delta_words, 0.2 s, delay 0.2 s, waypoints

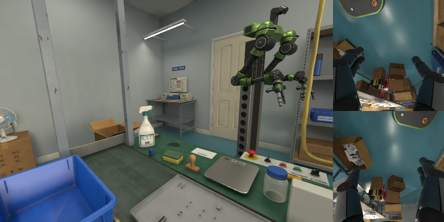R 885 160 1066, 18 97 -18, 70 0 71, 126, tips 0 -75 146, 12 74 147, -12 74 147. L 1371 159 1342, 6 97 -25, 97 0 24, 107, tips 0 63 145, 12 -62 147, -12 -61 147. Base. Camera 1139, -1 18 98, 100 3 0

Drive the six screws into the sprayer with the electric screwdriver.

R right 0 tipaway 0 L right 0 ccw 1 open 1t500501500i500500500m500500500 B591523472
